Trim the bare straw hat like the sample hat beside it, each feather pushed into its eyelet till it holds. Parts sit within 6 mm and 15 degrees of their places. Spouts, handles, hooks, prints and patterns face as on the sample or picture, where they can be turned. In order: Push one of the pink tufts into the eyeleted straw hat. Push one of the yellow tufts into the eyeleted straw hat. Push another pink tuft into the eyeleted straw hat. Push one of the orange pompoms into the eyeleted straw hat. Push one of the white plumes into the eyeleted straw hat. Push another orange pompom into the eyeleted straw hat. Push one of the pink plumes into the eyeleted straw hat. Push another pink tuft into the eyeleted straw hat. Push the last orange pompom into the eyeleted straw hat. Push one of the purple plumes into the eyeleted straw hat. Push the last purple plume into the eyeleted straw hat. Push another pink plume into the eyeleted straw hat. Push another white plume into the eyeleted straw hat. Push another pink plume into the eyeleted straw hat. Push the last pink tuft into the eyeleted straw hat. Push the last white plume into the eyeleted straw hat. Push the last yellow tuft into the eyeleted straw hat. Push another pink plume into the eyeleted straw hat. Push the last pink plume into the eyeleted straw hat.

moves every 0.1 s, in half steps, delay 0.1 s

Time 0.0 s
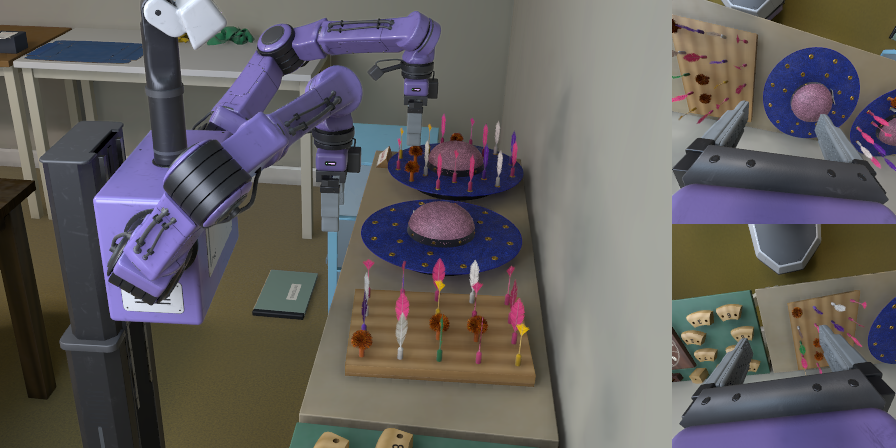C527 R499652561500600500509500600094e458604488 L542652658500600500509500600094e470615698

hold
R500494500 L500494500
R500482500e500482500 L500482500e500482500
R500464500e500464500 L500462500e500464500
R500444500e500448500 L498444499e501446498
R498436499e497442501 L498434499e499440497
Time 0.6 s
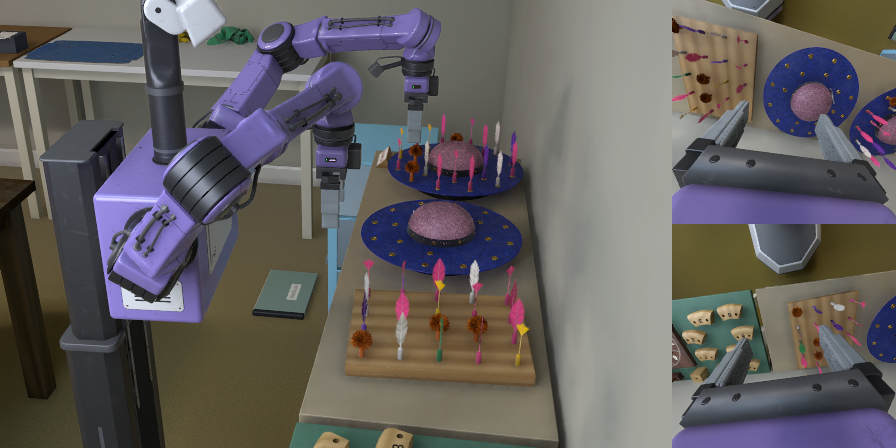C527 R499649561500600500509500600094e458599488 L542649658500600500509500600094e470611697

R500436500e497442501 L498436499e499440497
R500440500e497442501 L500440500e499442497
R500444500e500446500 L500446500e500444500
R500448500e501446498 L502450501e500448500
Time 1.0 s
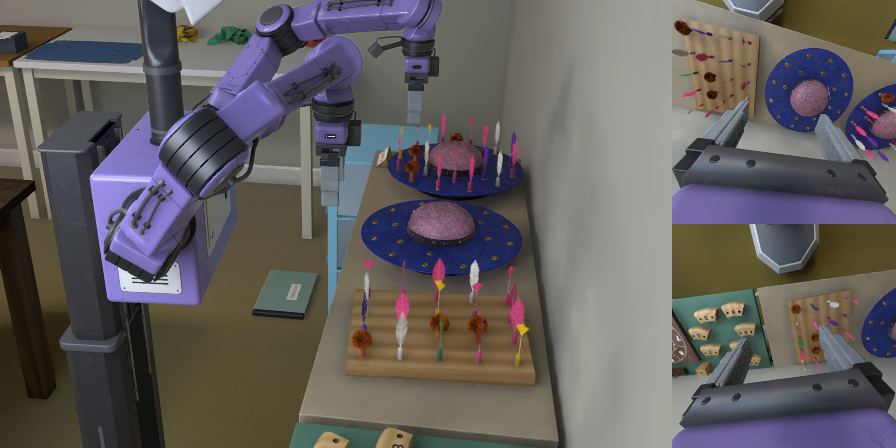C527 R499638561500600500509500600094e457590488 L542638658500600500509500600094e470601697

R500460500e503450497 L500460500e502454505
L500476500
hold
R500498500
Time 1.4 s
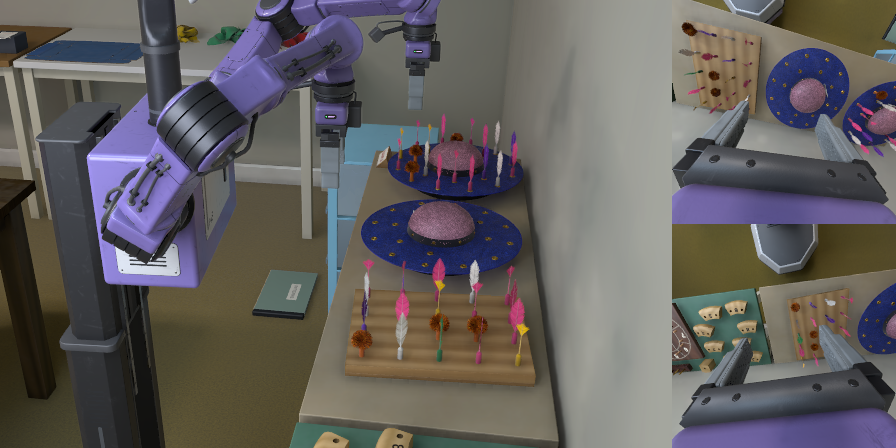C527 R499632561500600500509500600094e458584488 L542632658500600500509500600094e470595698

hold
hold
hold
hold
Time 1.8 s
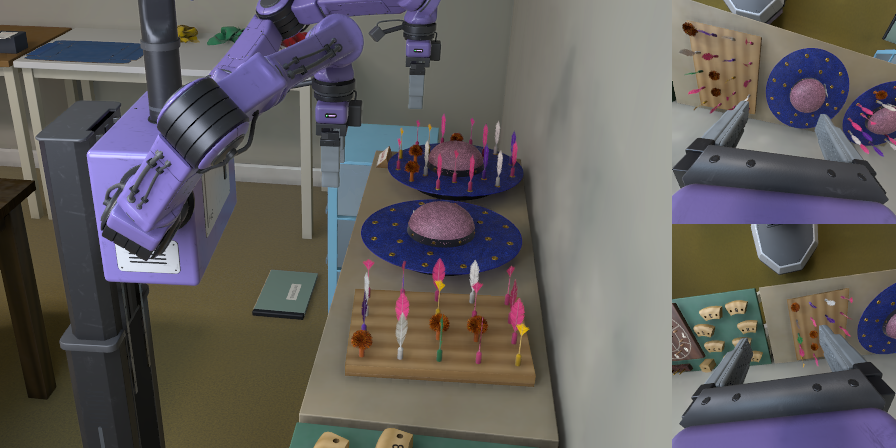C527 R499632561500600500509500600094e458584488 L542632658500600500509500600094e470595698

B500500503
B500500510
B500500520
L499500502 B500500531
L499500504 B500500541
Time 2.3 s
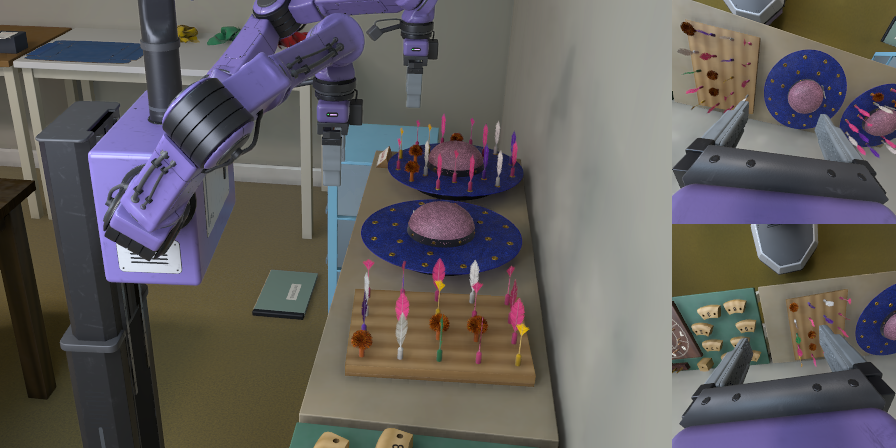C527 R500632564500600500506500600094e463584490 L540632663500600500506500600094e465595700

B500500551
R499500502 L499500504 B500500559
R499500502 B500500566
L497500501 B500500572
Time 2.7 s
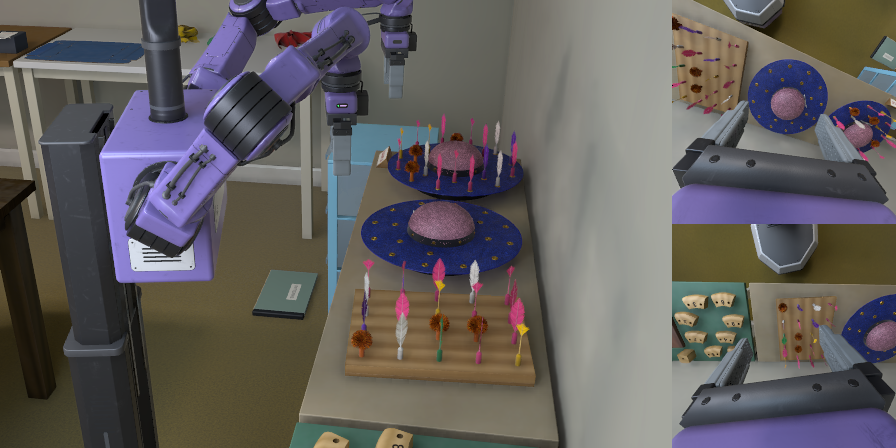C527 R502632577500600500491500600094e478584499 L527632681500600500491500600094e446595707

L497498501 B500500578
R499500502 B500500582
L497498501 B500500585
B500500587
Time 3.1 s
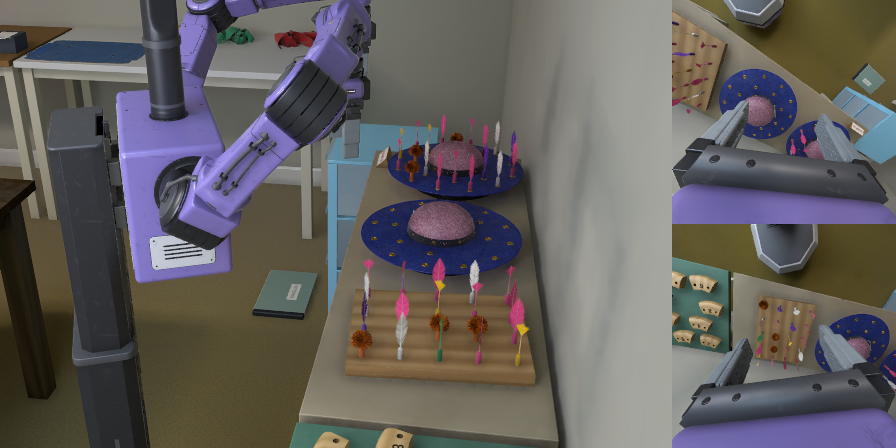C527 R503632597500600500469500595094e496584516 L504632704500600500469500595094e418595711

B500500587
B500500586
B500500583
B500500580
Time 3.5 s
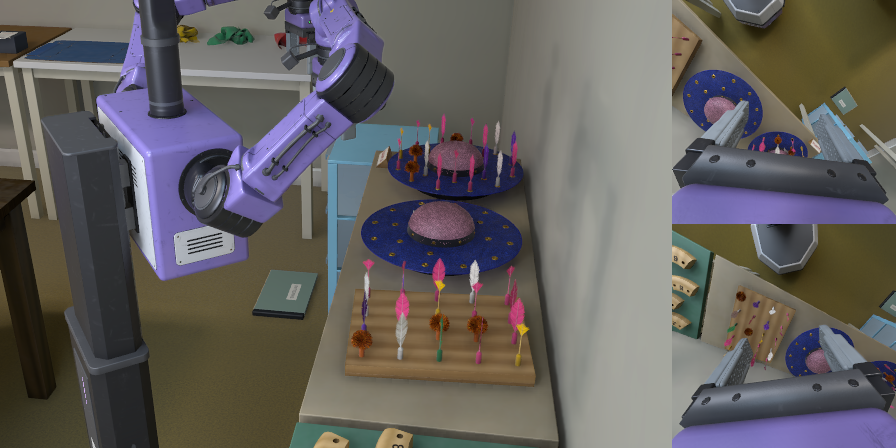C527 R498632619500600500447500585094e511584538 L473632722500600500447500585094e388595709

B500500574
B500500568
B500500561
B500500554
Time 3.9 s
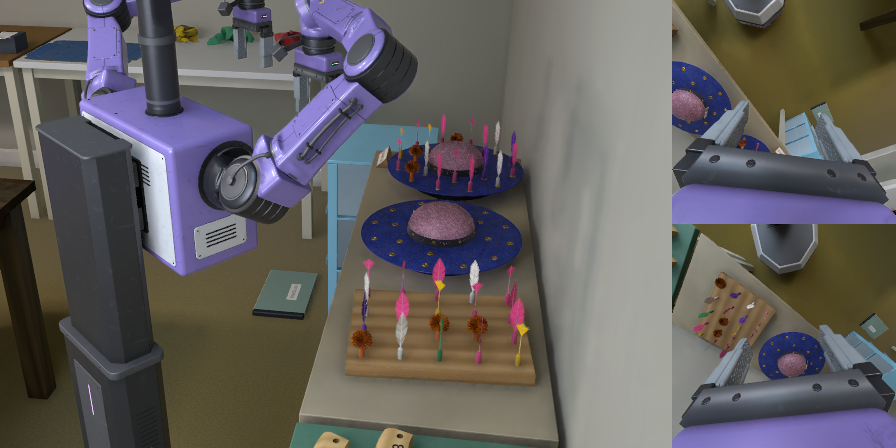C527 R490632635500600500431500572094e519583559 L444632732500600500431500572094e365595702

L503500499 B500500544
B500500534
B500500524
R503500497 B500500514
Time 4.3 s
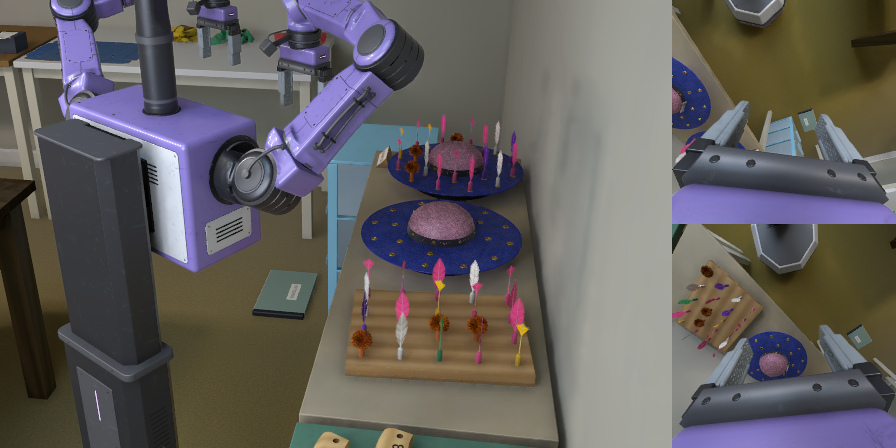C527 R483632644500600500423500564094e521583570 L427632735500600500423500564094e354595696

L505500498 B504500505
B515500500
B529500500
B538500500
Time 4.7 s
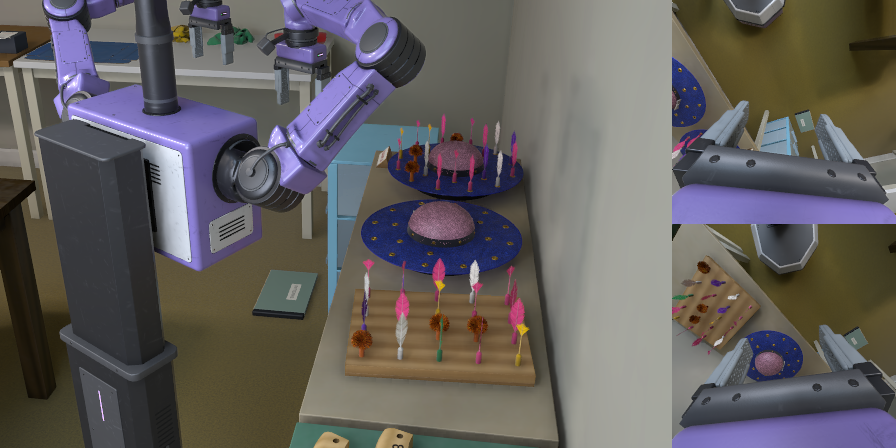C527 R484632646500600501422500562094e525584575 L427632736500600500422500562094e356595700

L508506512 B536500500
R504502506 B523500500
B508500498
B500500491
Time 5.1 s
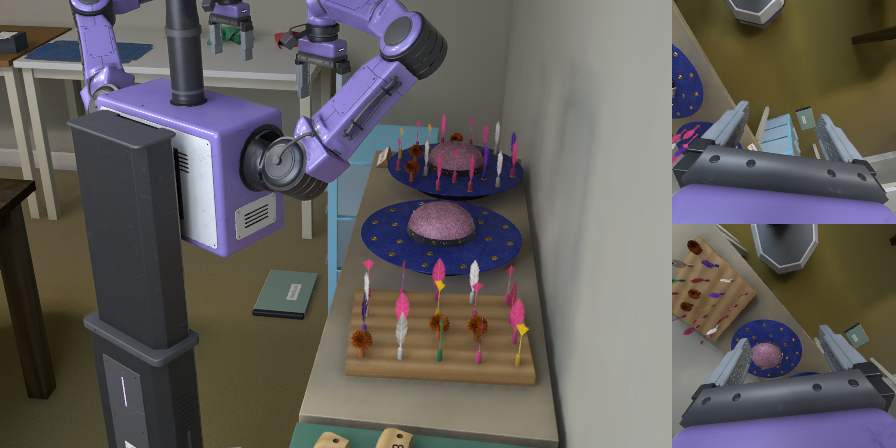C527 R494633660499600499422500562094e532584583 L437634749499600499422500562094e363595708

B498500481
B499500470
B500500461
L513508512 B501500452
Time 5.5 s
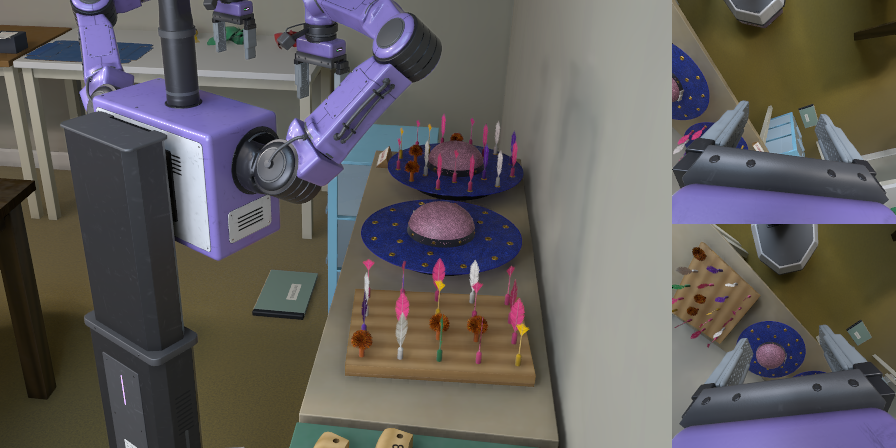C527 R494632651500600500426500567094e530584574 L442631744500600500425500567094e370595712

R506502502 B501500444
L499496493 B500500437
L497494490 B499500431
B499500425
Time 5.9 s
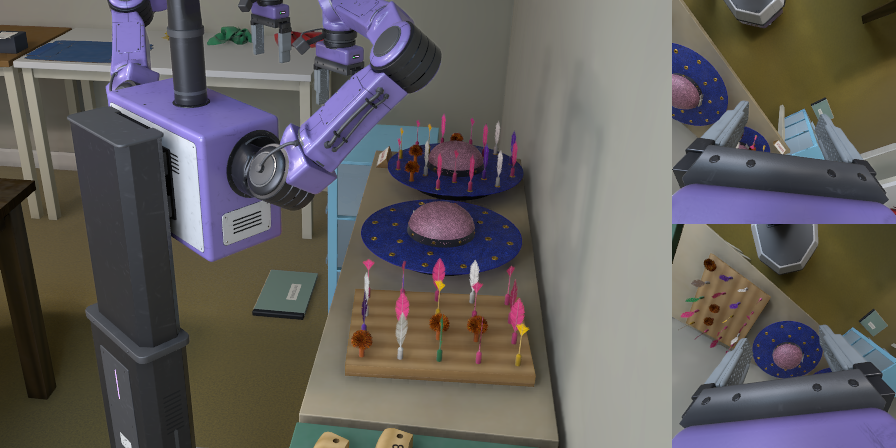C527 R503632640500600500437500578094e524584557 L467632740500600500437500578094e391595719

B500500420
B501500416
R503500499 B500500414
B500500412
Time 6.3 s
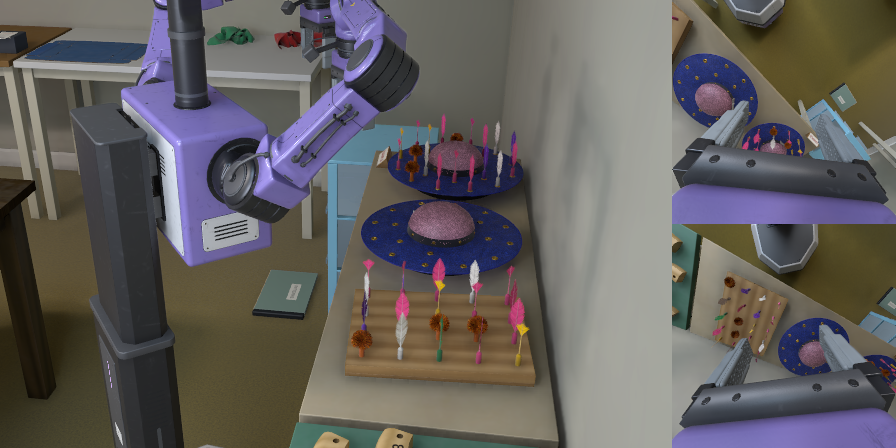C527 R510632621500600500457500590094e511584534 L498632727500600500456500590094e419595723

B500500412
L499498497 B500500413
B500500416
B500500419
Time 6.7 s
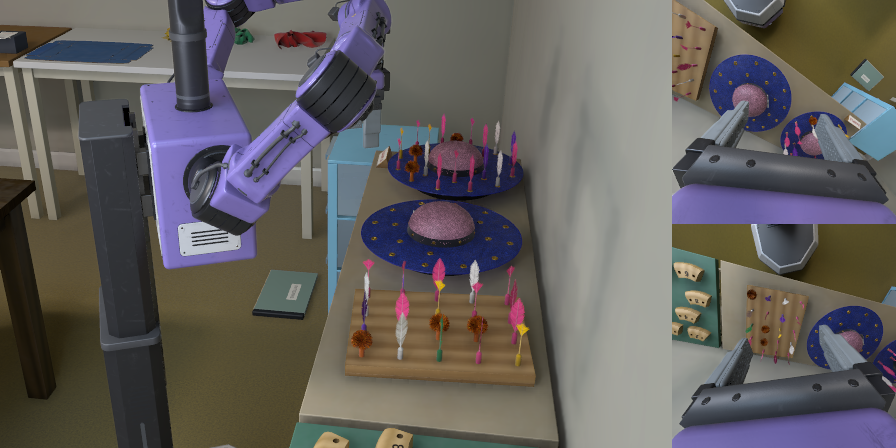C527 R512632598500600500480500598094e492584515 L526632704500600500480500598094e449595720

B500500423
B500500428
B500500434
R499500502 L497498501 B500500442
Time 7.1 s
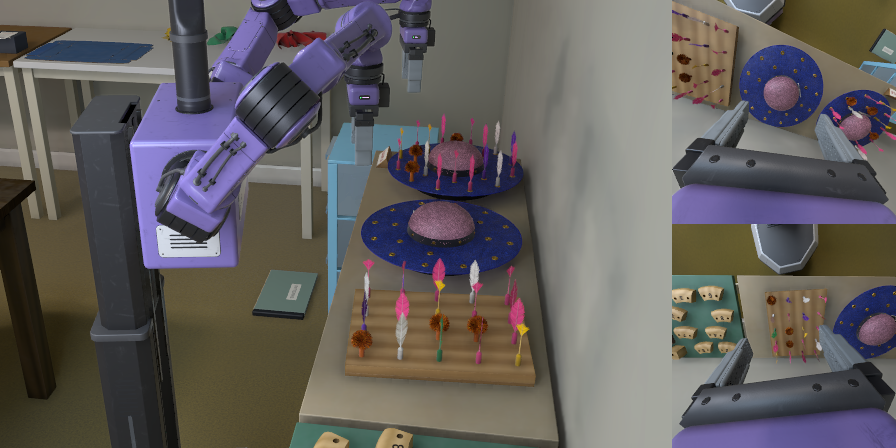C527 R510632577500600500503500600094e473584502 L548632677500600500503500600094e473595712

B500500450
L499500504 B500500459
B500500467
L499500504 B500500477
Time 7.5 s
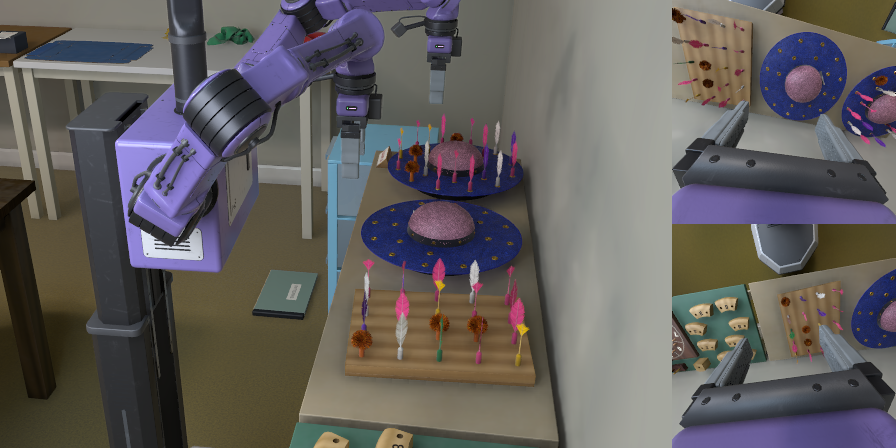C527 R507632568500600500515500599094e461584497 L556632663500600500515500599094e487595705

R499500502 B500500487
L499500504
hold
hold
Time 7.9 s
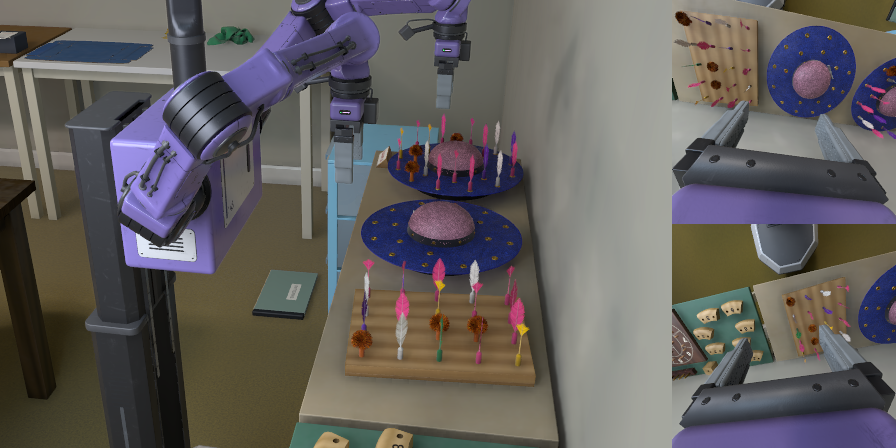C527 R505632565500600500518500598094e458584496 L557632658500600500518500598094e489595704

hold
hold
R500500478500504500500 L500508517500502500460
R501500460500508500500 L499516540500504500460
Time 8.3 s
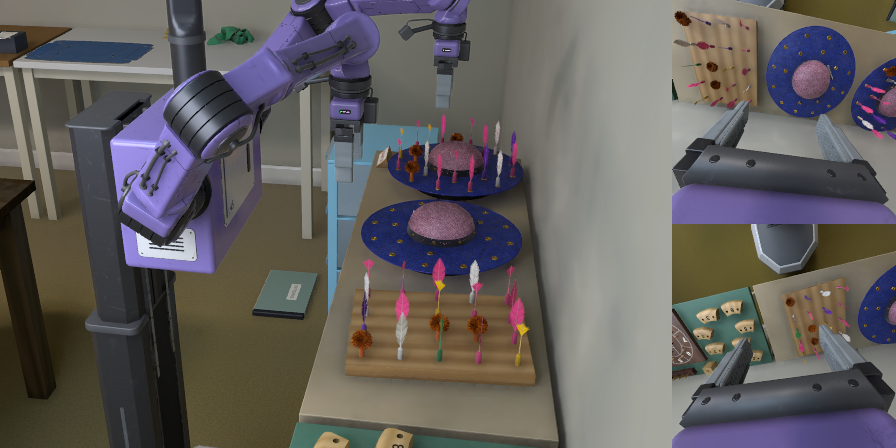C527 R505632565500600500518500598094e458584496 L557632659500600500518500598093e489595704

R502500430500512500500 L497530572500508500460
R502500408500516500500 L497538594500510500478
R501500390500518500500 L495546610500512500500e472564560
R503498380500522500500 L495550621500512500500e470572559
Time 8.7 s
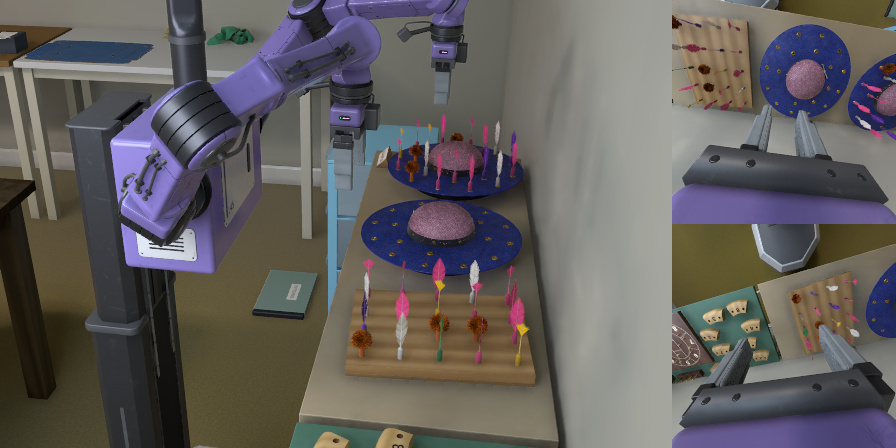C527 R506632554500600500525500597094e452588488 L557637670500600500522500598032e485602712

R502500376500522500500 L495552630500514500500e469576556
R503500374497522501500e451548444 L496554634502514501500e467574549
R503500374497522501500e455550450 L496556634502514501500
R503500374497522501500 L495556631502514501500
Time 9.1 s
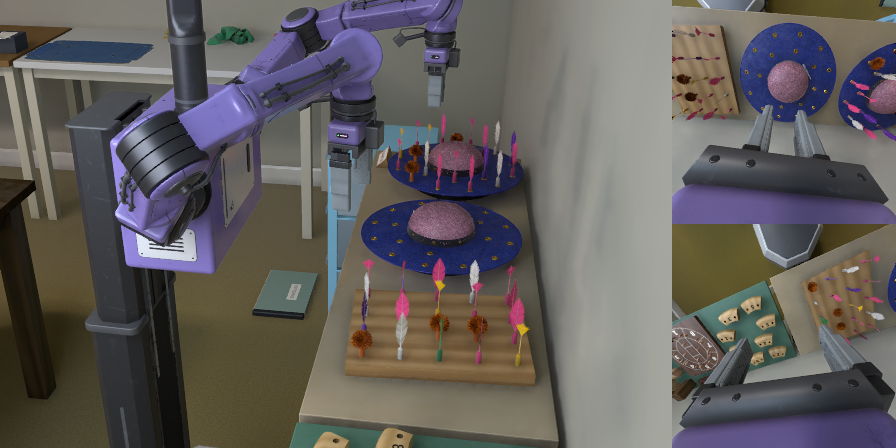C527 R506632534500600501536499593094e443595478 L557645691500600499530501596032e480614721

R503500374500522500500 L495556631502514501500
R504500377498522499500 L494554633502514501500
R502500387498520499500 L494554633502514501500
R503498402497518501500 L496554634501514498500
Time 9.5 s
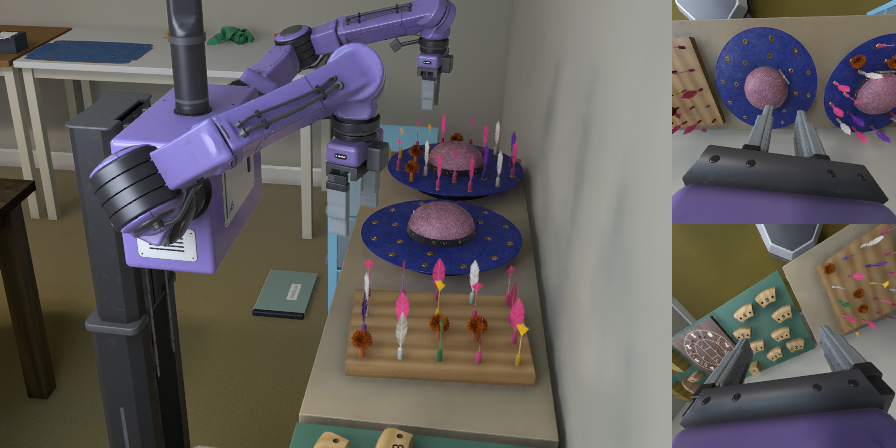C527 R507632514500600501548499588094e436602473 L556654713500600499537501593032e476624725

R502498425497514501500 L496556634501514498500
R502498447497510501500 L497554632503512499500
R501500470 L495548619502512501500
L497540600502510501500
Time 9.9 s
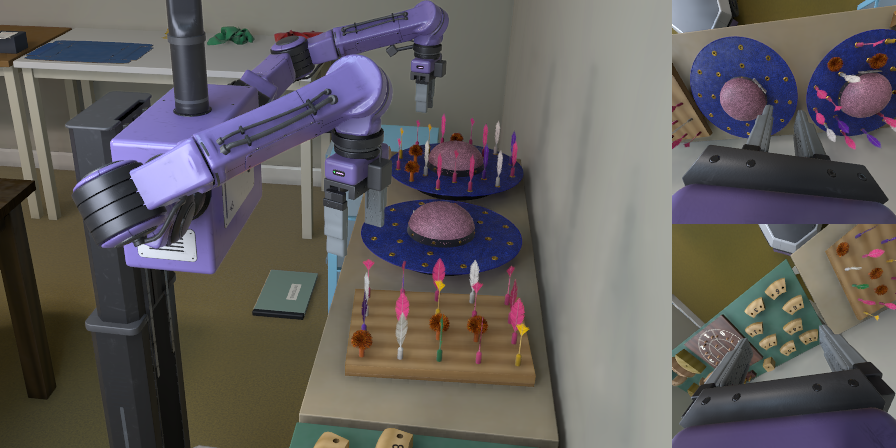C527 R507632502500600500554500584094e433604472 L555664734500600499544501590032e474629726

L498528575503508499500
R501500498500500500500 L499518551503506499500
L499510530
hold
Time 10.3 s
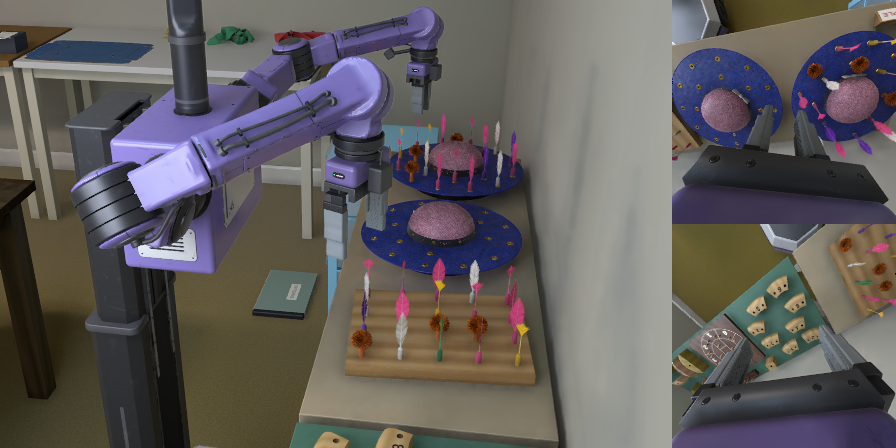C527 R507632501500600500555500584094e433604472 L555668746500600500548500588032e475629726

hold
hold
hold
L499504482
L495508464
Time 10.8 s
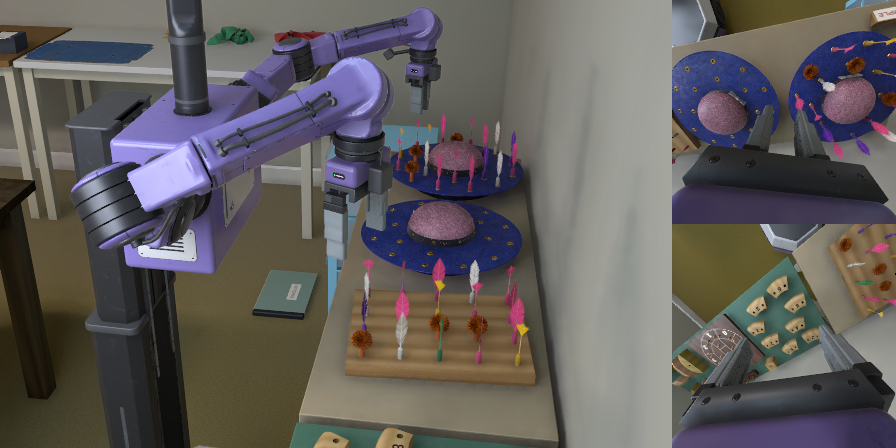C527 R507632501500600500555500584094e433604472 L555669747500600500549500587032e475629726

L492514439
L490518418
L486524402
L484528390
